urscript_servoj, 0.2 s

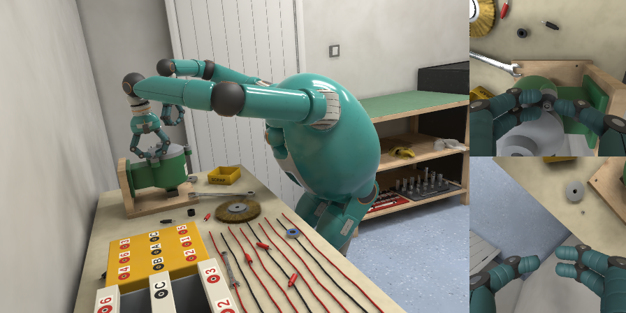R joints 137 83 -90 103 114 -96 5, 487 -261 1015, -1 -1 -100, 72 70 -1, 17, tips 0 -18 129, 12 17 130, -12 16 131. L joints 127 43 -76 60 -73 98 43, 607 78 988, -6 -10 -99, 100 -7 -5, 14, tips 0 16 129, 12 -15 131, -12 -15 131. Torso joints 377. Base. Camera 631 1170 1282, -25 -92 -29, -95 29 -12
servoj([2.3889, 1.4408, -1.5626, 1.7949, 1.9822, -1.6724, 0.0860]) # right
rq_move(221) # right
set_thumb([0.000, -0.018, 0.129]) # right
set_index([0.012, 0.017, 0.130]) # right
set_middle([-0.012, 0.016, 0.131]) # right
servoj([2.2121, 0.7592, -1.3287, 1.0543, -1.2716, 1.7165, 0.7551]) # left
rq_move(227) # left
set_thumb([0.000, 0.016, 0.129]) # left
set_index([0.012, -0.015, 0.131]) # left
set_middle([-0.012, -0.015, 0.131]) # left
set_torso([0.377])
set_base([0.000, 0.000, 0.0000])

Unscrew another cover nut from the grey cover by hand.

rq_move(220) # right
set_thumb([0.000, -0.018, 0.130]) # right
set_index([0.012, 0.017, 0.131]) # right
set_middle([-0.012, 0.017, 0.131]) # right
servoj([2.1949, 0.7434, -1.2881, 1.0309, -1.3045, 1.7369, 0.2409]) # left
set_thumb([0.000, 0.017, 0.129]) # left
set_index([0.012, -0.014, 0.131]) # left
